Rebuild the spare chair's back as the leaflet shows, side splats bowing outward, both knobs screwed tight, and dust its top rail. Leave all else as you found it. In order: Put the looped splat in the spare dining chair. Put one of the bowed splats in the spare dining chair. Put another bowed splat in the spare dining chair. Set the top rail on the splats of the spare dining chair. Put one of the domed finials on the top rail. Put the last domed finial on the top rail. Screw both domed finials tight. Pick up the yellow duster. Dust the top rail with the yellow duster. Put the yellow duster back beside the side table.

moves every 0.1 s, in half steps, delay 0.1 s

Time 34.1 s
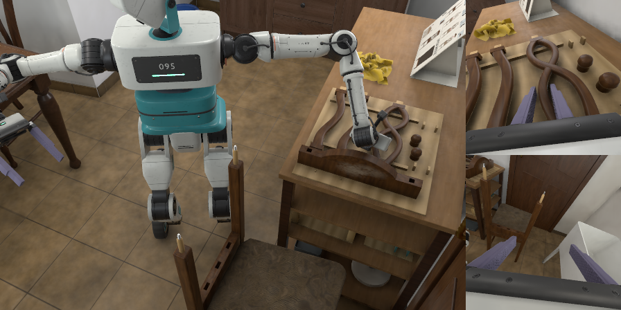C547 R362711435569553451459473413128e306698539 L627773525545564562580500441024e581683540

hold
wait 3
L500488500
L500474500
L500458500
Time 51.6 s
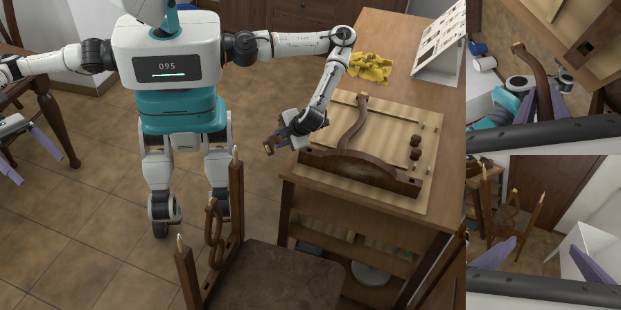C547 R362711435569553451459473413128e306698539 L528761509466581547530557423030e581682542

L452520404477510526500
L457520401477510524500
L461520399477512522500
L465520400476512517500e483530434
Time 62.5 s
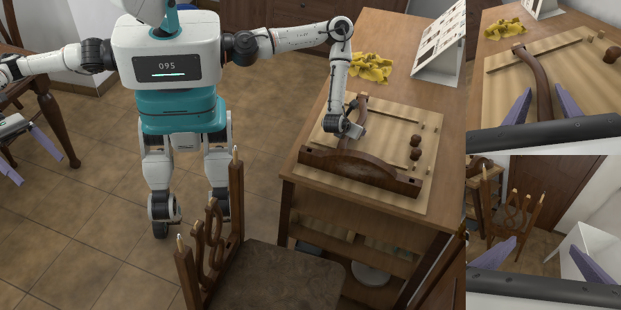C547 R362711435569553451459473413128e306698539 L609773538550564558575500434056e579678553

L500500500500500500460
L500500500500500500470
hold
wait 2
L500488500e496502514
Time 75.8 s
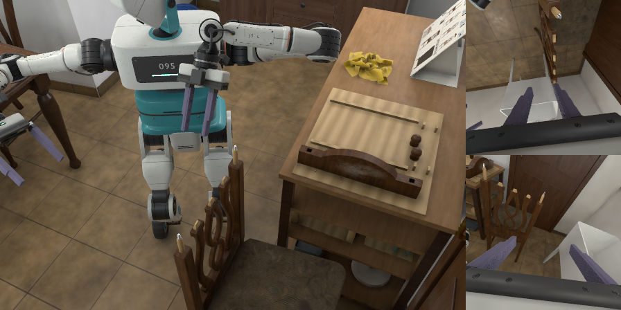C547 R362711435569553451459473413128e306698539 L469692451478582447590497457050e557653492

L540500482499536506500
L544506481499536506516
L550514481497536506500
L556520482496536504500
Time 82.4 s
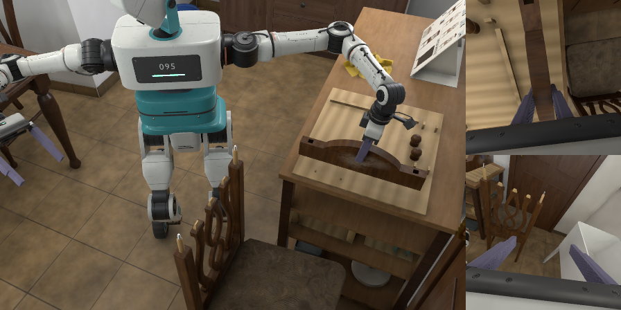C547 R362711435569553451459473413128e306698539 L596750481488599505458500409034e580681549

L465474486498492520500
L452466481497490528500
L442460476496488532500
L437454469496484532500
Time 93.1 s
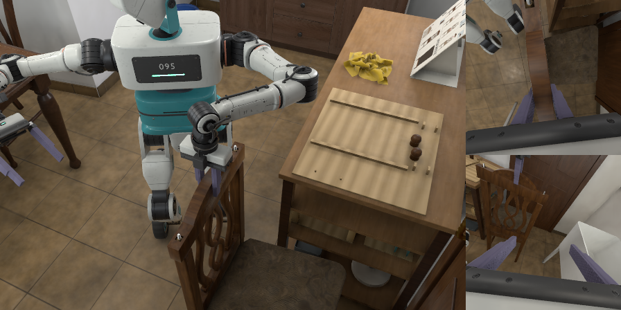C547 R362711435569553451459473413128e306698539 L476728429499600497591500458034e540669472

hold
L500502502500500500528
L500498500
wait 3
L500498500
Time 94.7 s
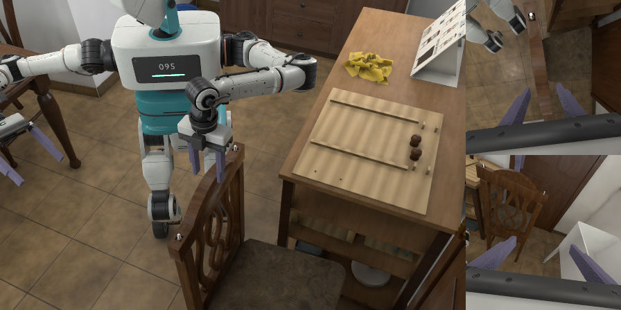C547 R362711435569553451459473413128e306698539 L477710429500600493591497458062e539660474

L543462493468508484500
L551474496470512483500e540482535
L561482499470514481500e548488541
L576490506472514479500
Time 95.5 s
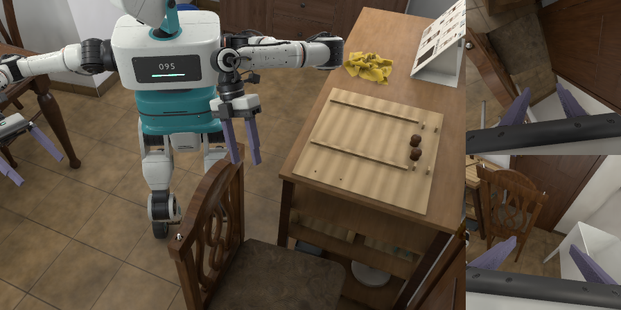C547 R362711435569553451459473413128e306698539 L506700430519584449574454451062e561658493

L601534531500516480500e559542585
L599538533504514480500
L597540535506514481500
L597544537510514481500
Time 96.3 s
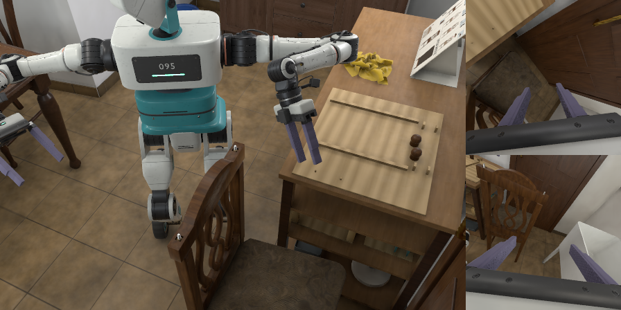C547 R362711435569553451459473413128e306698539 L550718446531580449544440433062e580680533

L594546543514512479494
L594544545516510480500e491534578
L593542547516510480500e487532567
L593542547516510482500
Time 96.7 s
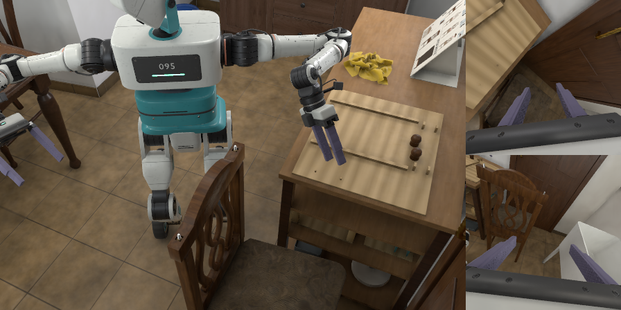C547 R362711435569553451459473413128e306698539 L574729457539580455527443422062e579690555

L595542549518512482500
L595540551520512480500
L593538550520512480500e483504546
L591536552520512482500e482510538
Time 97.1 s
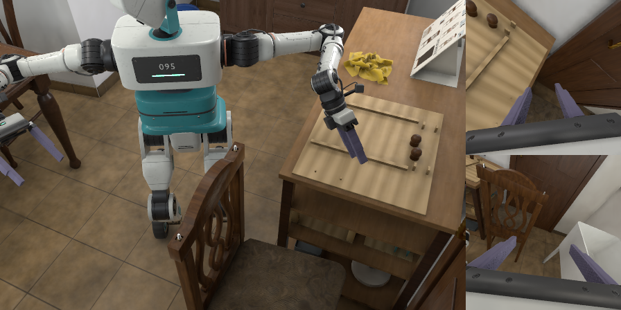C547 R362711435569553451459473413128e306698539 L593737466546580462514451414056e576691565

L593536552520512482500
L593534554522512482500
L592532556522512482500e489492523
L592530556522512482500e490498521
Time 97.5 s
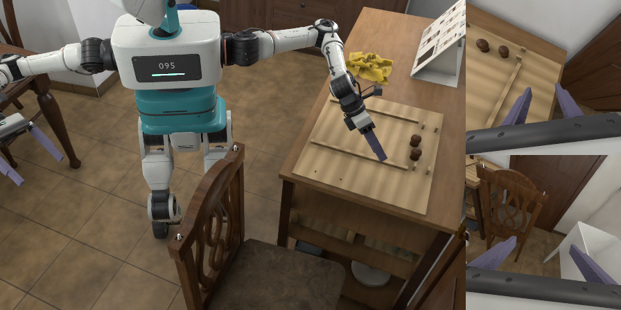C547 R362711435569553451459473413128e306698539 L613746478553579470499466406056e572691573

L592530556522512482500e492494517
L592526556522512484500e497488508
L590526558522514484500e497486508
L583522553520512486500e500490502
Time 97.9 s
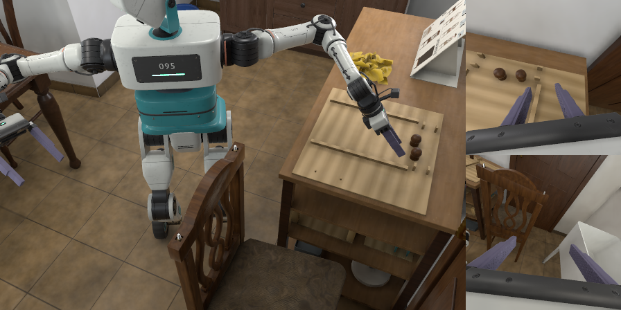C547 R362711435569553451459473413128e306698539 L634752491561576478486483402056e571689576

L571518548517510488500e502494496
L549512532513508491500e502496496
L528506519509504495500
L513502507504502496500
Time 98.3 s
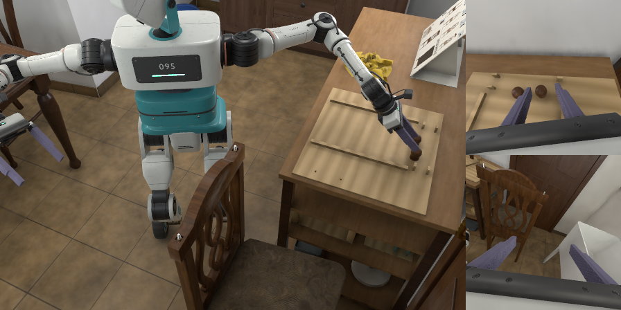C547 R362711435569553451459473413128e306698539 L650756501566573483477498403056e571688577

hold
L500500500
hold
L500502500
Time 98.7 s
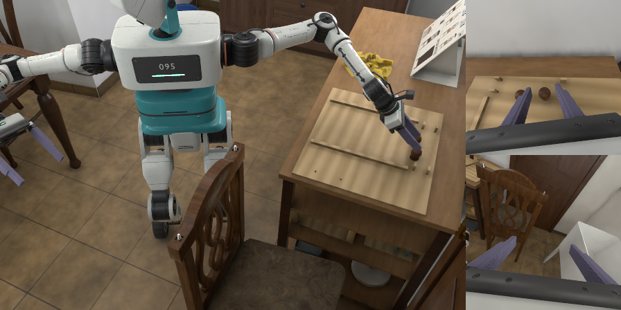C547 R362711435569553451459473413128e306698539 L652757502567573484476500403056e571687576

L504512498
L508522497
L512536497
L514546498
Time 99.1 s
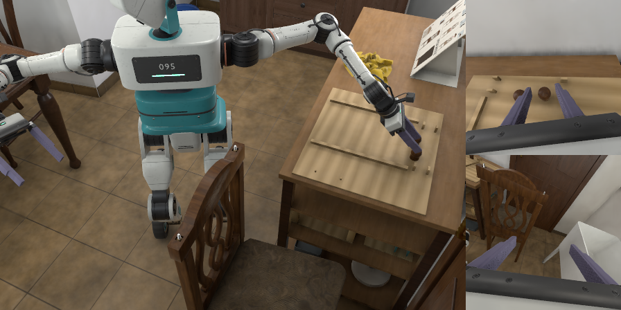C547 R362711435569553451459473413128e306698539 L653760502567573484476500403056e572687575

L512546497e508512481
L508540497
L506528499
L504518498500500500460
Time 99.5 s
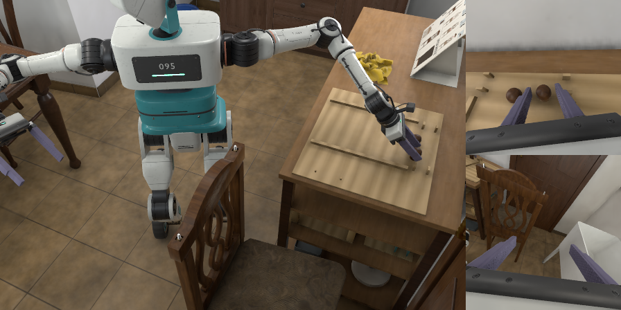C547 R362711435569553451459473413128e306698539 L656770501567573484476500403056e574689570

L502512498500500500460
L500506500500500500460
hold
L500500500500500500463
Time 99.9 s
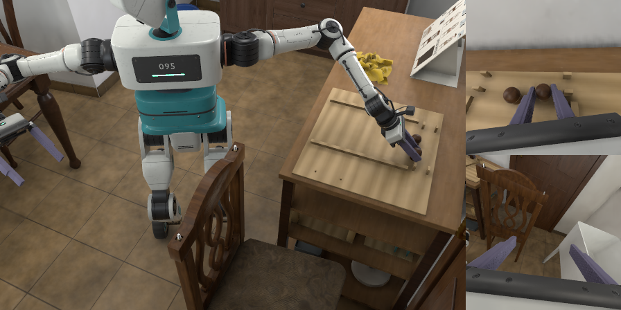C547 R362711435569553451459473413128e306698539 L656772501567573484476500403036e574689569

hold
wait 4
L500488500
L500476500
L500462500
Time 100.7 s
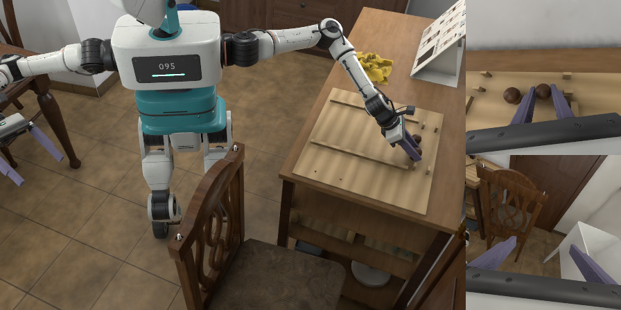C547 R362711435569553451459473413128e306698539 L656771501567573484476500403036e574689569

L500452500e492498517
L500460502
L500476500
L500490500
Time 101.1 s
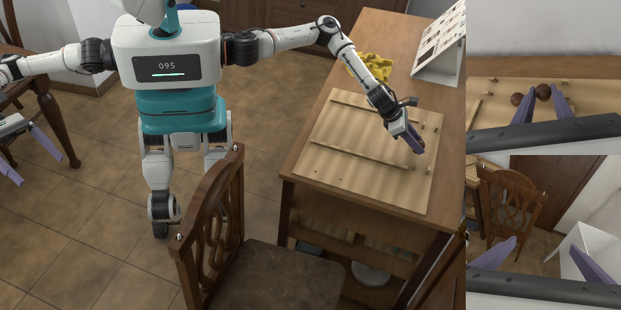C547 R362711435569553451459473413128e306698539 L656762501567573484476500403036e573688572

hold
hold
L489494491500502500500
L472488477500506500500
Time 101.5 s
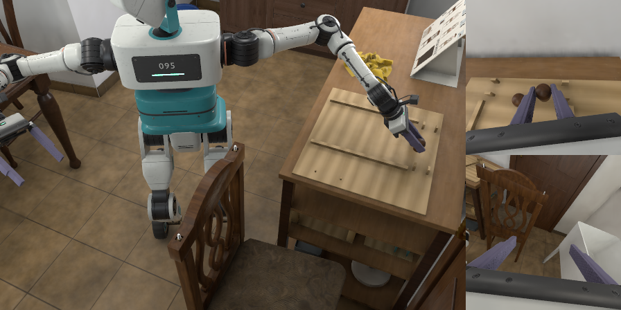C547 R362711435569553451459473413128e306698539 L656761501567573484476500403036e573688572

L452478461502510502500
L433470448504514502500e500496502
L422466441504516502500
L418466437502518502500e503498494
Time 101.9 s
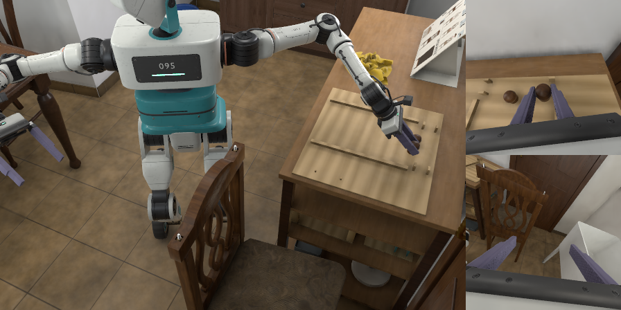C547 R362711435569553451459473413128e306698539 L646756493565573480469501405036e573687573

L417466434502518500500e505502489
L419466435502518500500
L416468436502518502500
L416470438502516500500
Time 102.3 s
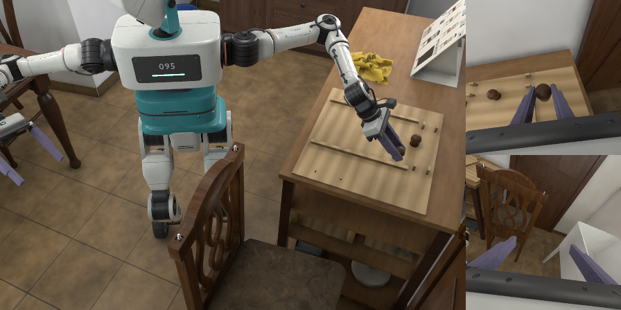C547 R362711435569553451459473413128e306698539 L627748479561574473456503410036e574687571

L416470436502516500500e514504461
L416470436502518500500
L414470436500518500500
L412474438500516500500
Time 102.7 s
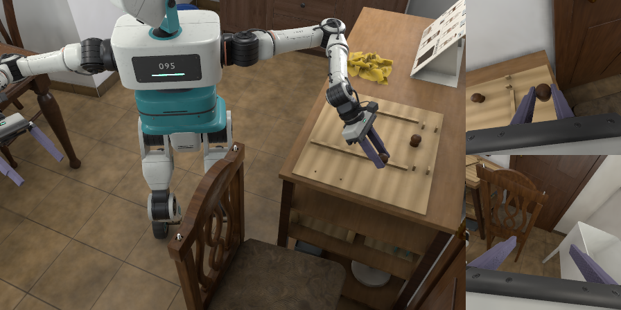C547 R362711435569553451459473413128e306698539 L608741465557574466445504417036e577686563

L412474438500516500500
L414474438500516498500
L412476440500516498500
L410476440498516500500
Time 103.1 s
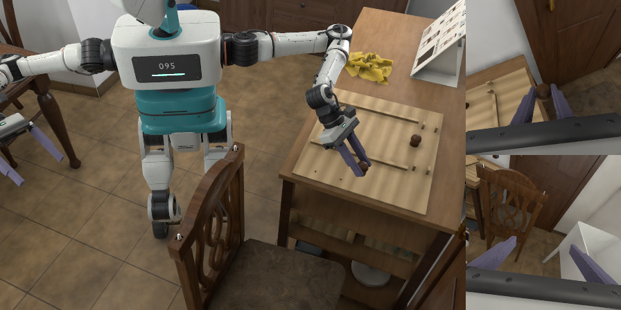C547 R362711435569553451459473413128e306698539 L586735449553574458434505425036e580684544

L410478440498518500500
L410478440498518498500
L410478442498516498500
L410478444498516500500
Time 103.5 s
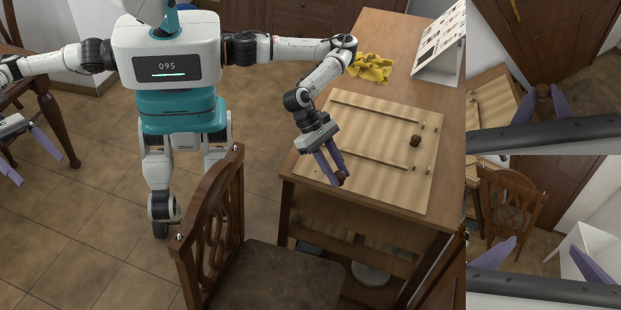C547 R362711435569553451459473413128e306698539 L568730438548573452426505433036e580683531

Re500502500 L408480444498516502500e479482417
L406480443498516500500
L405478445498516500500
L405480449498516500500
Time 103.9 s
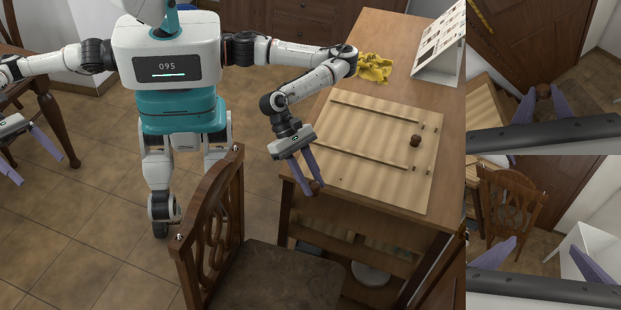C547 R362711435569553451459473413128e306698539 L545725423542572445417505444036e574679507

L405480451498516500500
L403482451498516502500
L401482453498516502500e451482434
L400482455496516502500e444478438
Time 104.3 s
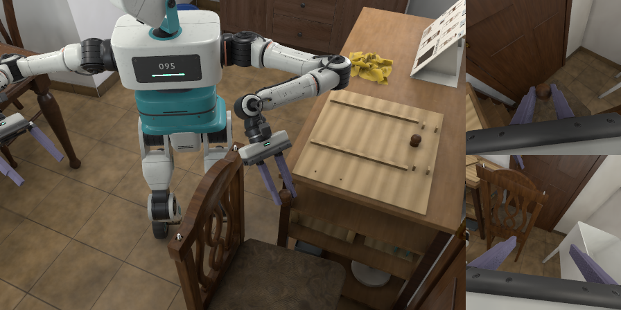C547 R362711435569553451459473413128e306698539 L526721414536572440412504453036e566677494

L400482459496516502500
L397484463498516502500
L395486466500518502500
L394486472500518502500
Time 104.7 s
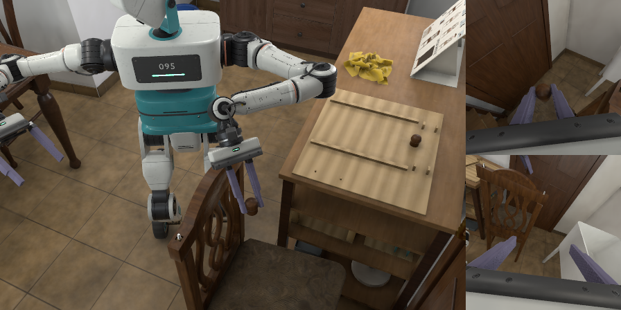C547 R362711435569553451459473413128e306698539 L503717404528571435407503463036e553673480

L391488482498516504500
L392492490500516504500
L402496497500516502500
L411498502500514502500
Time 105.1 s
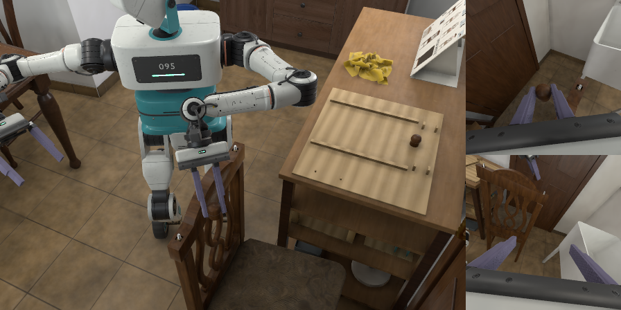C547 R362711435569553451459473413128e306698539 L479715400518571432403501475036e538672470

L420500511500512502500
L432502517502510502500
L450502515502508502500e469494491
L469502511502506500500e482492496
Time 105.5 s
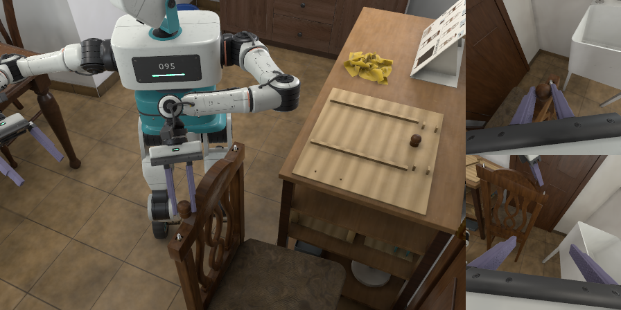C547 R362711435569553451459473413128e306698539 L461715402511572431401500484036e527671466

L485502506
hold
hold
hold
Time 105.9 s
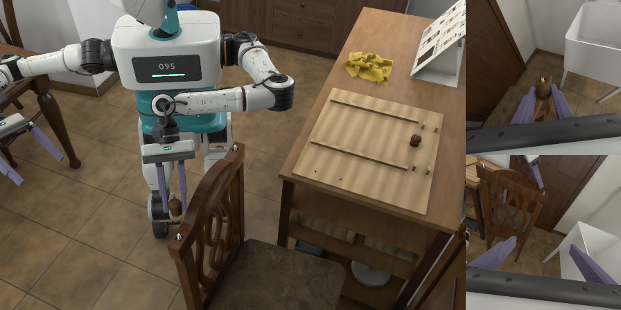C547 R362711435569553451459473413128e306698539 L457716403509573432401500487036e524670465

L504500486
L505500470
L505502452
L507502440
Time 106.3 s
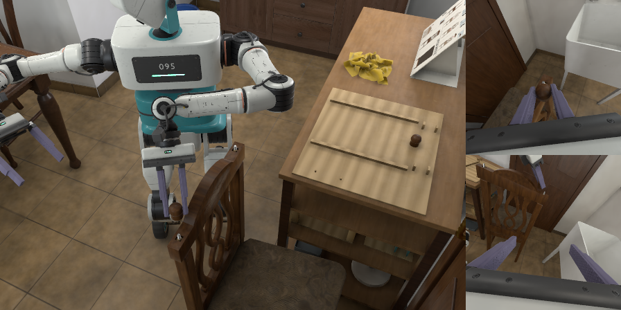C547 R362711435569553451459473413128e306698539 L458715399509573432401500487036e524671465

L506506448
L504512464
L502516482
L501516494
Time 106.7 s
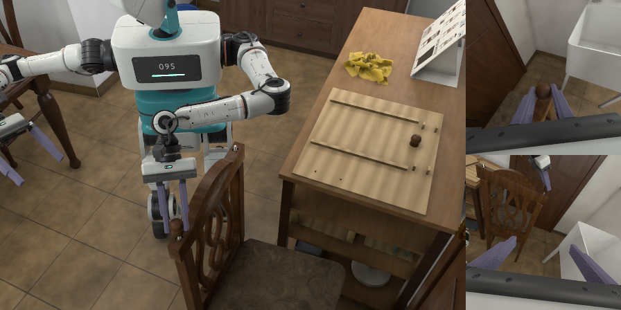C547 R362711435569553451459473413128e306698539 L459718389509573432401500487036e522673464

L502514500
L502514502
hold
L500502500
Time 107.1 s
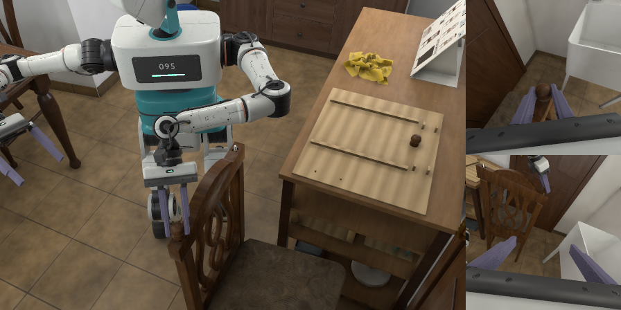C547 R362711435569553451459473413128e306698539 L459721389509573432401500487036e522675464

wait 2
L498504500
L498510500
L500512500
L500508500
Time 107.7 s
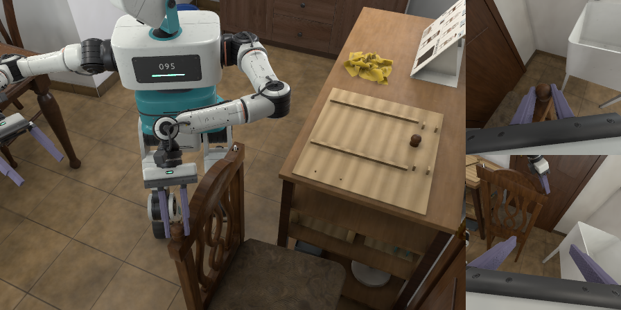C547 R362711435569553451459473413128e306698539 L459722388509573432401500487036e522675464

L500504500
hold
hold
L500500500500500500522
L500498500
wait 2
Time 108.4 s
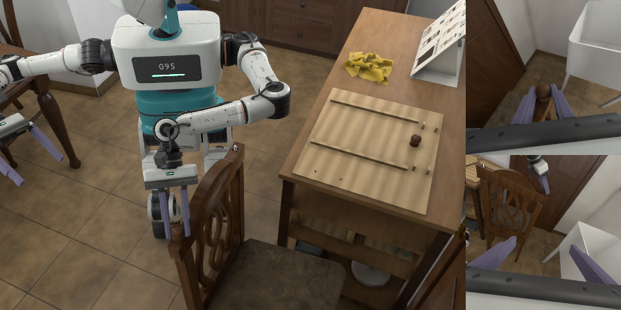C547 R362711435569553451459473413128e306698539 L459723388509573432401500487036e522675464

hold
hold
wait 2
L497486506
L496470516
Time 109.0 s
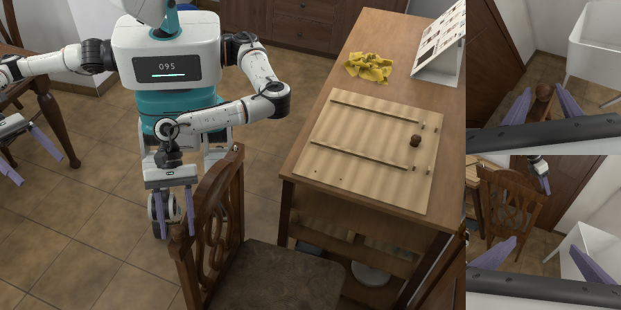C547 R362711435569553451459473413128e306698539 L459722388509573432401500487058e522675464

L497452530
L506444539
L536450538498498502500
L569466534498496504500
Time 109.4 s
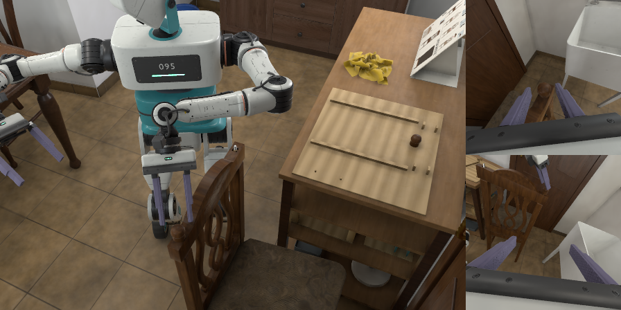C547 R362711435569553451459473413128e306698539 L459713394509572431401500487058e524670465

L589480528496496504500e586492538
L600494525496494504500
L604506524498492504500
L604512524500492504500
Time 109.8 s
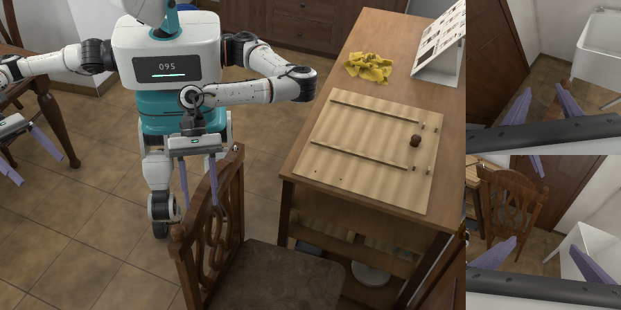C547 R362711435569553451459473413128e306698539 L477707401509570429401497484058e542669473

L602518521500490502500
L602522521498490500500
L603526519498488500500
L603528519500488502500
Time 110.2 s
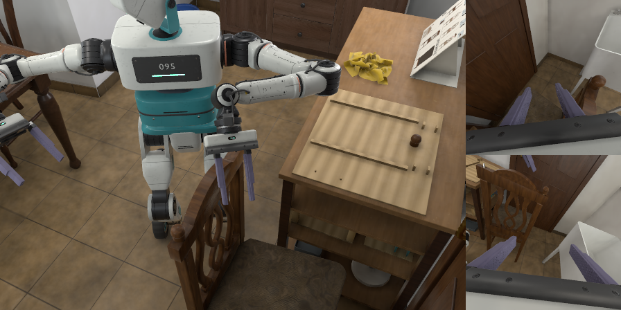C547 R362711435569553451459473413128e306698539 L500711406512569429403494477058e559674486

L600530521502488500500
L600530521502486500500
L600532521500486500500e539512571
L600534521500486500500
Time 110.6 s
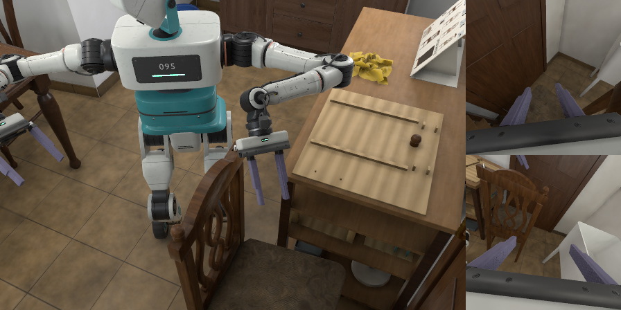C547 R362711435569553451459473413128e306698539 L523718411519569430405493468058e571679502

L600534523502484500500
L600536525502484500506
L598534525502484498500
L600534525502484498500
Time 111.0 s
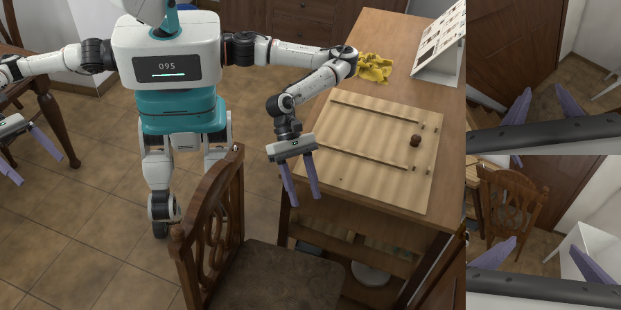C547 R362711435569553451459473413128e306698539 L545725416526570433410493458058e578682517

L600536527502484500500
L599534529502484500500
L597534531502484498500
L597536531502484498500
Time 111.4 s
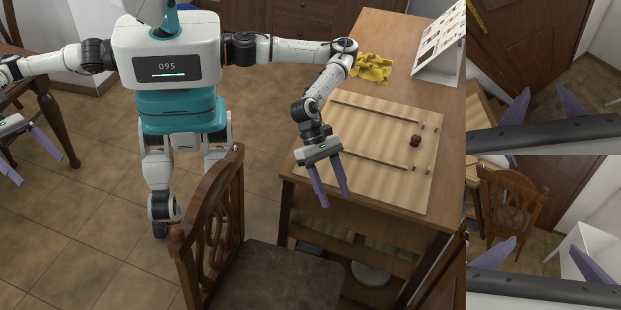C547 R362711435569553451459473413128e306698539 L568733422534571438416494447064e580684530

L597536533502482498500
L597534535502482498500
L595534535502484498500
L595534537502484498500
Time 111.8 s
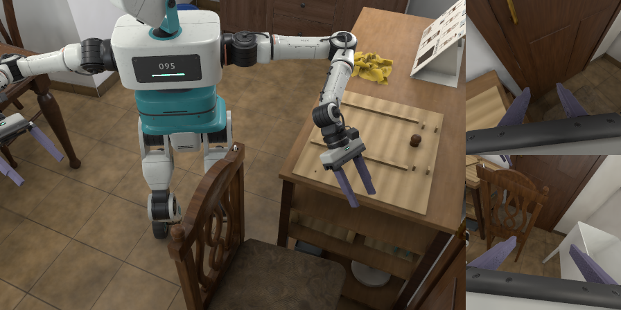C547 R362711435569553451459473413128e306698539 L590741429543571444423496436064e581684539

L596534539502482498500
L596534539502482498500e498504516
L594532539500484498500e499504512
L592532540500484498500e499502508
